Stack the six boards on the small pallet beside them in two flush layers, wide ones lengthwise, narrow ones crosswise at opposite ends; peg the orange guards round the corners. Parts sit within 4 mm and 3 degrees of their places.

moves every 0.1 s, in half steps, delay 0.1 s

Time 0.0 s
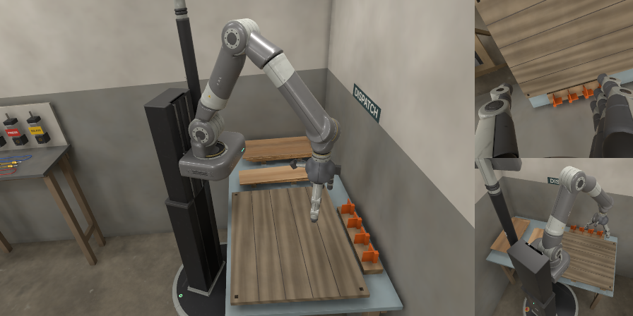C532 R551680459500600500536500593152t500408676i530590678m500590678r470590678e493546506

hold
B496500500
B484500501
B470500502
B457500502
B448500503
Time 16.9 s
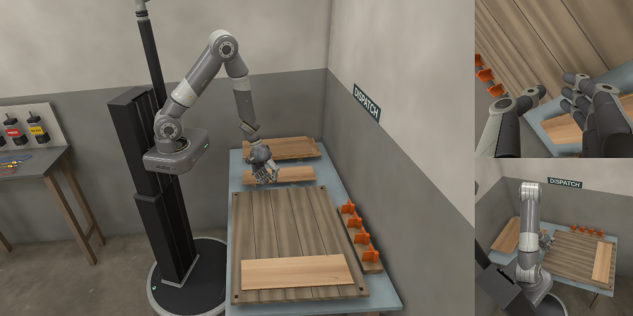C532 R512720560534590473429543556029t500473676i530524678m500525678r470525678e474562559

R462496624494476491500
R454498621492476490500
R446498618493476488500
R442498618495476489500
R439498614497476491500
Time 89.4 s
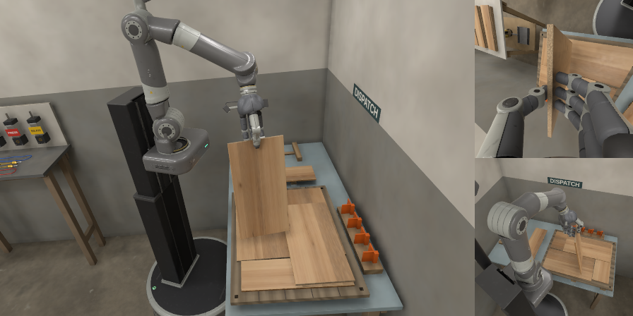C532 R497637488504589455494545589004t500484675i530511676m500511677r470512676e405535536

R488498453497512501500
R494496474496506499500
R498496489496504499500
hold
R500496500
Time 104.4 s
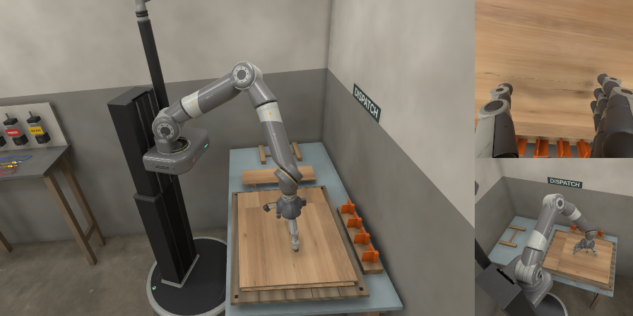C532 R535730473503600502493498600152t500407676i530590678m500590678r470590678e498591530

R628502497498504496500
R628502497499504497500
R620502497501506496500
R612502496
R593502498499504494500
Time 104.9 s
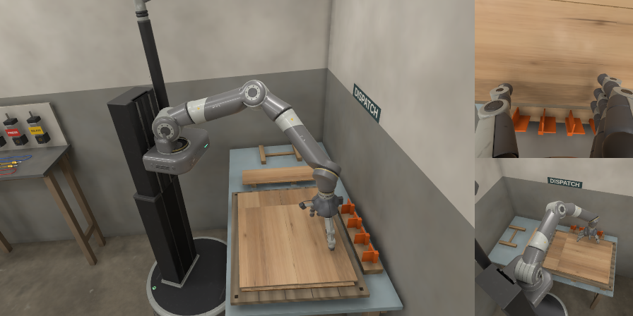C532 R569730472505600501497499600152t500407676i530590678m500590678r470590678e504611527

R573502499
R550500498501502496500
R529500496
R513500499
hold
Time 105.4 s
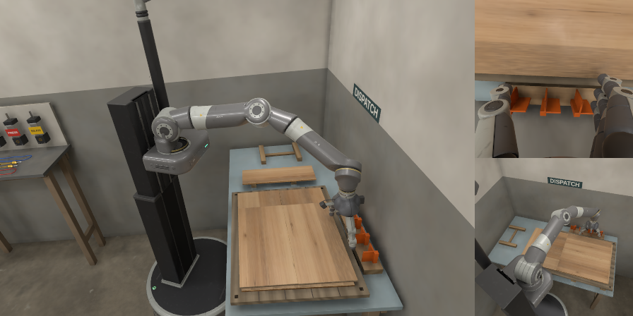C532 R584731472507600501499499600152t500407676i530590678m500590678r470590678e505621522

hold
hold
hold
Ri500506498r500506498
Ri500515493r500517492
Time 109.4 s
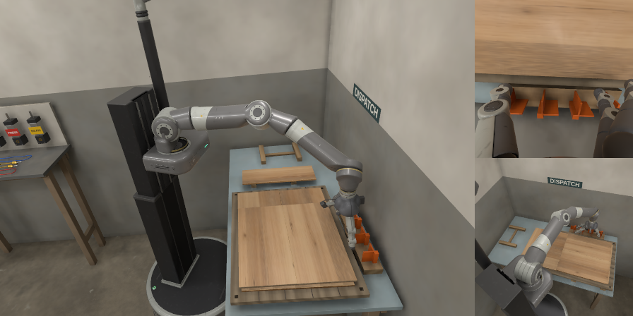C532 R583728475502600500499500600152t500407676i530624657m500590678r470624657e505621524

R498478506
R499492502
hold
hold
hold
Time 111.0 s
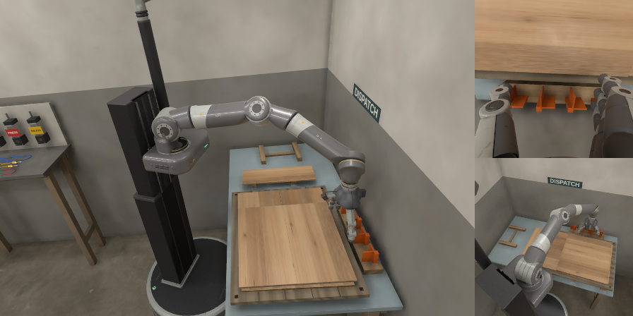C532 R583725476500600500500500600152t500409676i530589679m500588678r470589679e505619525

R475494522t500511500m500488500r500489500
R465494534t500509499i500490499m500489499r500490499e496450538
R450492546t500507500i500489500m500489500r500490500
R438490555t500507500i500489500m500488500r500489500
R428488567t500507500i500495500m500495500r500490500
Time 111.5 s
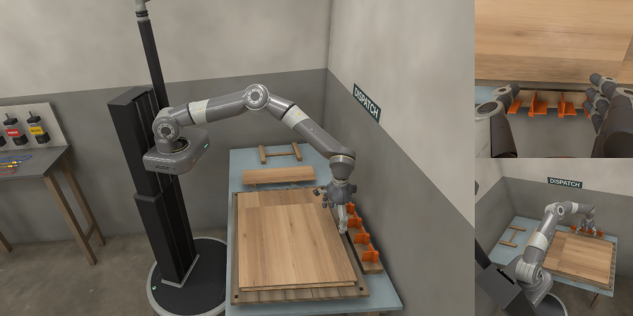C532 R571723486501600500500500600122t500424677i530570678m500569678r470570678e503604538

R422488572t500507500i500495500m500495500r500496500
R417486576t500508499i500496500r500497500
R415486575t500499500i500498500
R415488575t500509501i500492500m500492500r500492500
R417488576t500503500i500499500m500499500r500499500
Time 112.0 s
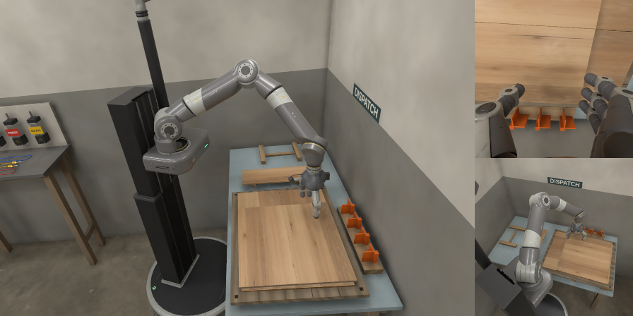C532 R549720507502600500500500600110t500430677i530564678m500563678r470563678e493585556

R417488576t500509500i500495500m500496500r500496500
R418488575t500500499i500502500m500503500r500503500
R425490567t500499499e455454534
R436490558501500503500e458462527
R447492546e464472524
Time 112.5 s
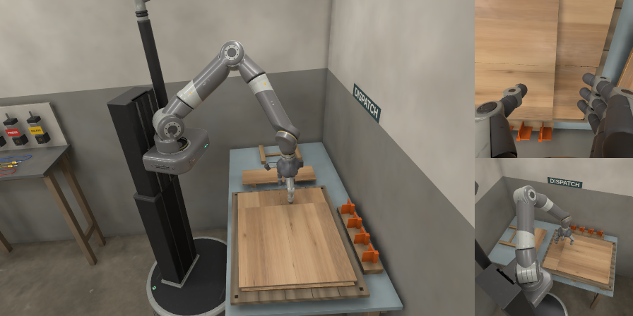C532 R529717525501600500500500600105t500435676i530563678m500563678r470563678e480571568

R458494537e472480520
R473496525e482486512
R485498514e491492506
R493500507e498498503
Re499500502
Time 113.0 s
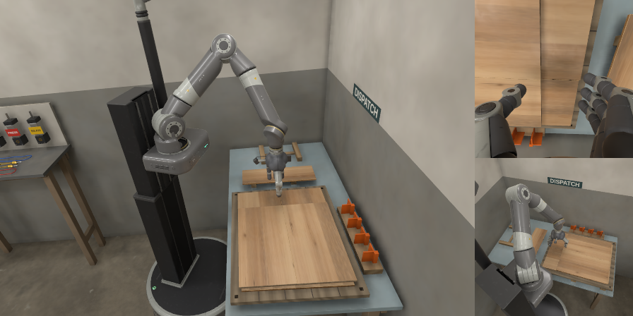C532 R521715532500600500499500600106t500434676i530563678m500563678r470564678e475568571

hold
hold
hold
R502500501
R504502505501500498500
R510504510501500496500
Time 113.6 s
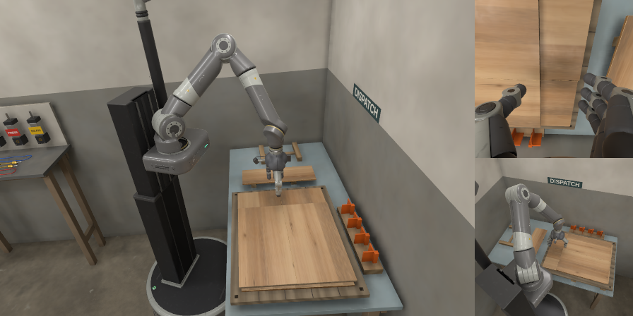C532 R521716533500600500499500600106t500434676i530563678m500563678r470564678e475568571

R516504516501498491500
R523504523502498489500e499500504
R526504525503498488500e500502507
R531506529503498485500e499502504
R534506533503498485500e499500502
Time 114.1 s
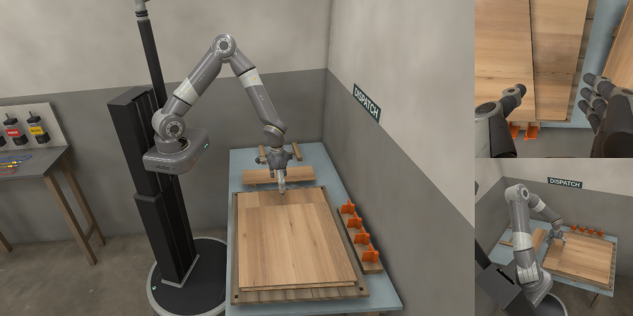C532 R527717538509600502498498600106t500434676i530563678m500563678r470564678e475568572

R535506534501498484500e499500502
R535504534501500481500e498500503
R535504534501500481500
R534502533498500482500
R532502531497502483500
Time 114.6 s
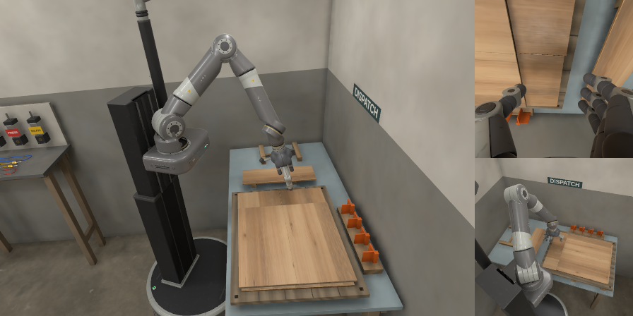C532 R537718548525597503497498600106t500434676i530563678m500563678r470564678e475568573

R526502530496504485500
R521502529495504487500e496502509
R515504525492504490500e497502508
R508504524491506492500e497502508
R500506524491506496500e497500508
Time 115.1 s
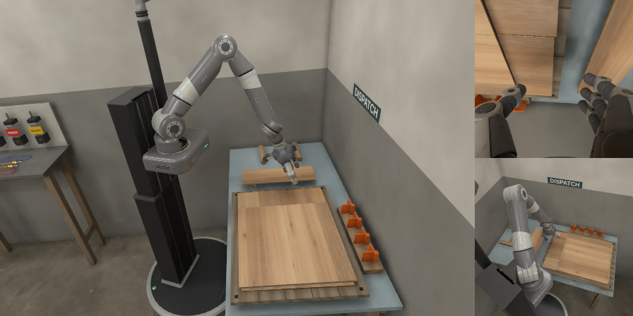C532 R544720555536593496501504600106t500434676i530563678m500563678r470564678e474568574

R496506524491506499500e497502508
R495504525492506502500
R489506527492504504500
R481506531494504508500e498500506
R476508535497504512500e498500503
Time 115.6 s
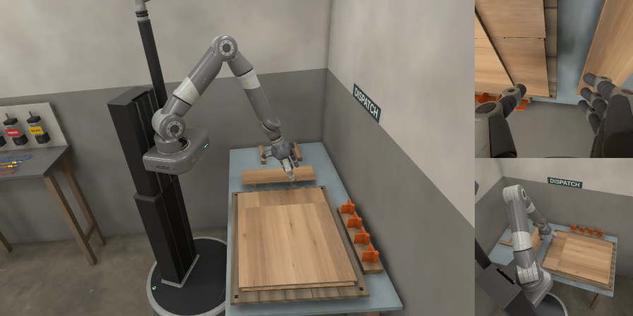C532 R542721562535593487506512599106t500434676i530563678m500563678r470564678e473569576

R471508543498502513500
R472506544500502514500e501500496
R474502545503500517500e503498495
R470504547506500516500e503498495
R470504552506498516500e503500495
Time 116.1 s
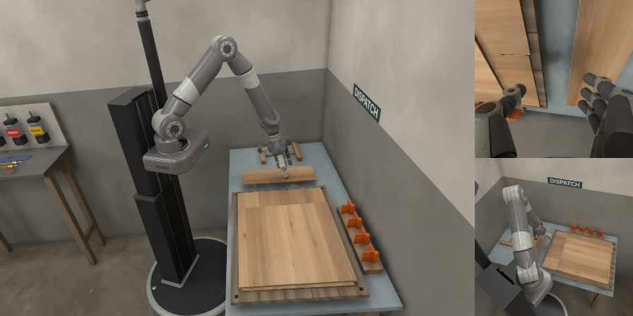C532 R534723574522597486506513599106t500434676i530563678m500563678r470564678e473569576

R468502551508498517500e502500494
R468500551509498516500e502498494
R470498547510498514500e502498494
R472498544510498514500e503500495
R476498542509498511500e503500495
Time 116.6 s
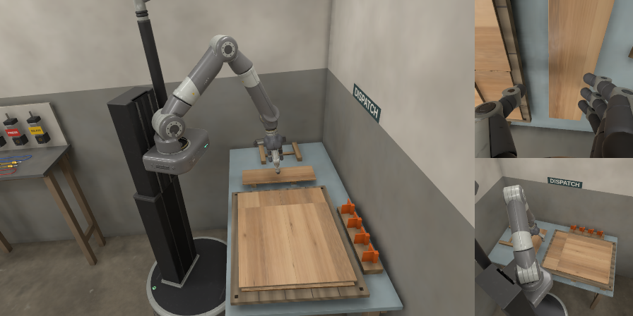C532 R525723588508599494503506600106t500434676i530563678m500563678r470564678e473569576

R481496535508498510500e503500495
R484496528507498507500e502500497
R489496519505498506500e502500497
R492498512504498505500e502500497
R497500505
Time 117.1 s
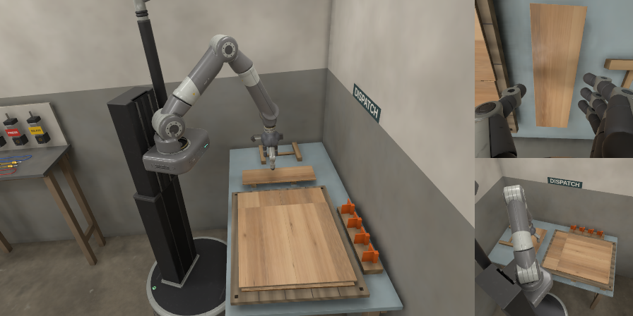C532 R520722596501600500501500600106t500434676i530563678m500563678r470564678e474568575

R499500502
hold
hold
R506508499
R510520500
R519540501
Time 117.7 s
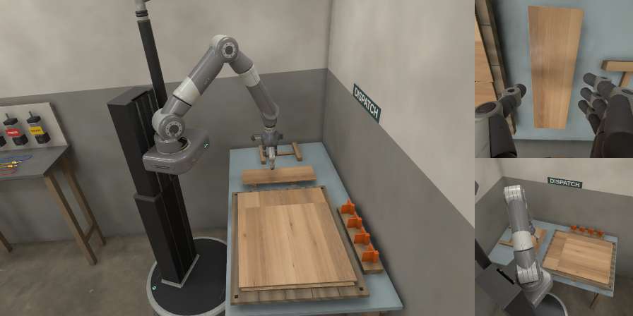C532 R521724596500600500500500600106t500434676i530563678m500563678r470564678e475570575

R529556500
R534564499501502498500
R532562500
R519548501
R510534500
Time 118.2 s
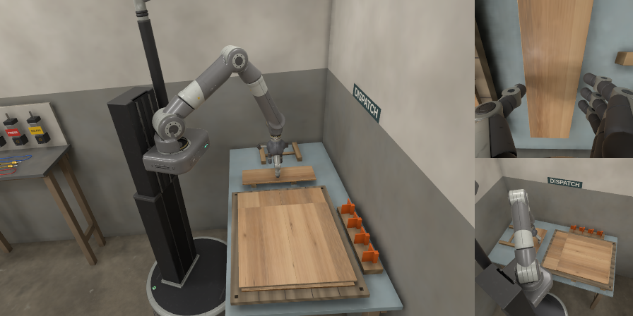C532 R528739597500600501501499600106t500434676i530563678m500563678r470564678e485584577

R503524499
R501518498
hold
R498502499
R498504499
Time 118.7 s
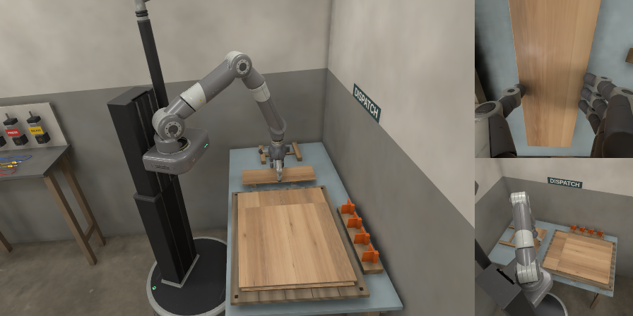C532 R529744597501600501501499600106t500434676i530563678m500563678r470564678e486587578

hold
Rt500506500i500496500m500496500r500497500
Rt500507500i500495500m500495500r500496500
Rm500495500
Rt500501500i500495500m500495500r500495500
Rt500499500i500495500m500494500r500495500
Ri500495500
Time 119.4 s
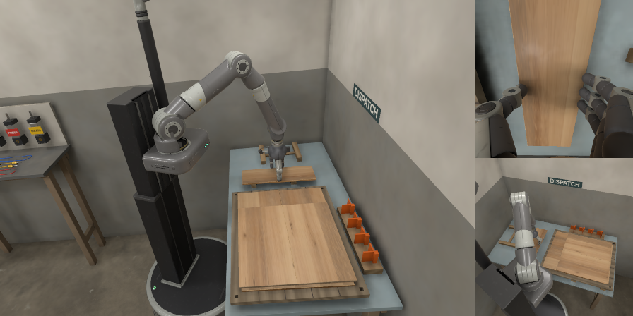C532 R529743597501600501501499600099t500437675i530559678m500559678r470560678e487587578

Ri500494500m500494500r500495500
Ri500494500m500499500r500495500
Rr500495500
Rt500503500i500499500r500499500
Rt500514500i500493500m500493500r500494500
Rt500526499i500487500m500487500r500487500
Rt500536497i500482499m500482499r500482499
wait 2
R497494498
R497480498
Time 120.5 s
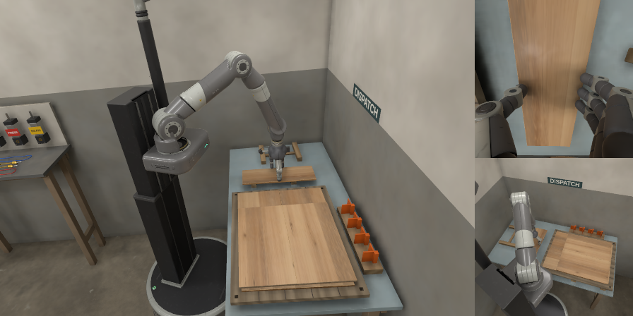C532 R529743597501600501501499600097t500437676i530557678m500557678r470557678e486587577

R500456500
R501434496
R499418477e467440477
R497416452e468436461
R494448413e486452442
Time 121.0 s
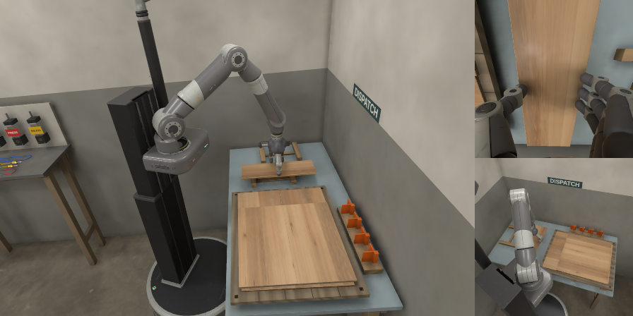C532 R529728593501600501501499600097t500437676i530557678m500557678r470557678e479573572

R493488382e508476431
R492508369501498503500e517490425
R493508372e517494422
R491508378
R492510388
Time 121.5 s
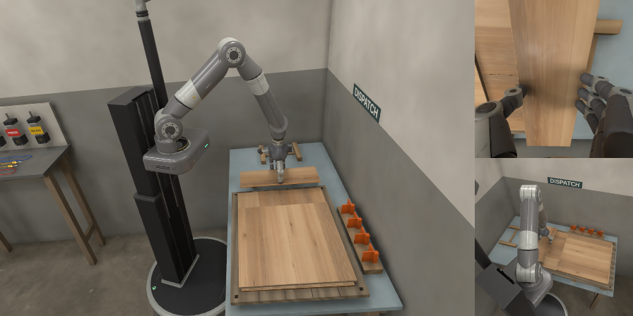C532 R527726561500600502500498600097t500437676i530557678m500557678r470557678e483569550

R493514411
R495518436
R498520467
R500520490
R499510502
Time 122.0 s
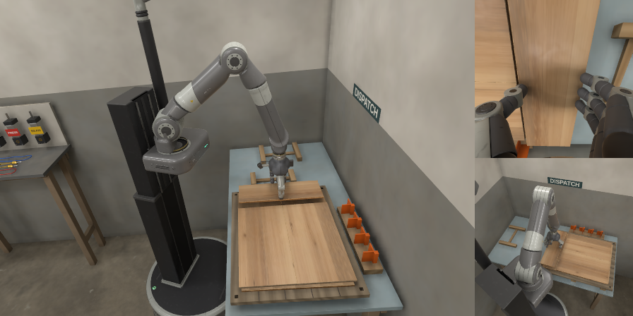C532 R525731543500600502500498600097t500437676i530557678m500557678r470557678e486572540

R499502502498500499500
hold
hold
hold
hold
hold
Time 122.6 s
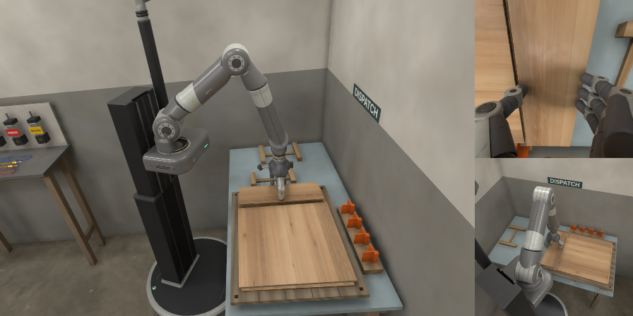C532 R525732543500600501500499600097t500437676i530557678m500557678r470557678e486572541

R500506500
R500514500
R500516500
R500512500
R500506500
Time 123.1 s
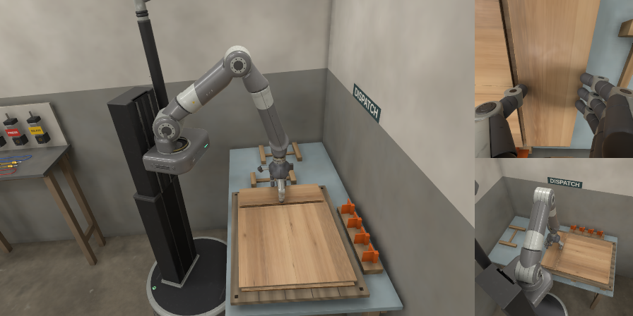C532 R526736543500600501500499600097t500437676i530557678m500557678r470557678e488575541

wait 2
R500502500t500534497r500482499
Rt500526499i500487500m500488500r500488500
Rt500510501i500498501m500498501r500499501
Rt500498500i500506500m500506500r500506500
Rt500496500i500507500m500507500r500507500
